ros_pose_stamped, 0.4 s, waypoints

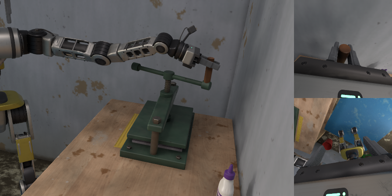R 340 30 481, 0 0 -100, 0 -100 0, 110. L 624 724 358, 65 71 -28, 74 -67 0, 24. Camera 1293 -4 624, -77 50 -40, 52 85 8
right_pose: {position: {x: 0.3404, y: 0.0302, z: 0.4809}, orientation: {x: -1.000, y: 0.000, z: 0.000, w: 0.001}}
right_gripper: {position: 0.1100}
left_pose: {position: {x: 0.6243, y: 0.7239, z: 0.3579}, orientation: {x: -0.731, y: -0.323, z: -0.550, w: 0.243}}
left_gripper: {position: 0.0245}

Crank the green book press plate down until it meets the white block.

right_pose: {position: {x: 0.3399, y: 0.0298, z: 0.4811}, orientation: {x: -1.000, y: 0.000, z: 0.000, w: 0.001}}
left_pose: {position: {x: 0.6422, y: 0.6191, z: 0.3579}, orientation: {x: -0.731, y: -0.323, z: -0.550, w: 0.243}}
left_gripper: {position: 0.0139}
